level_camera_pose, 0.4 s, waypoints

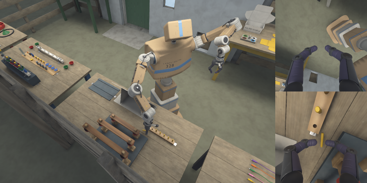R 42 1306 585, 2 100 7, -27 7 -96, 20, tips 0 -19 130, 0 18 130. L 632 996 974, 5 100 0, -99 5 12, 20, tips 0 19 146, 0 -18 147. Base. Camera 2200, -3 79 61, 100 4 0
R511826396502600507473507404020t500500500i500500500 L658749494505600500401505512020t500500500i500500500 B500500500

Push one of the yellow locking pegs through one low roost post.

R510830396503600507471507405019i500498499 L658749494504600499401504511021t500499499 B501500499
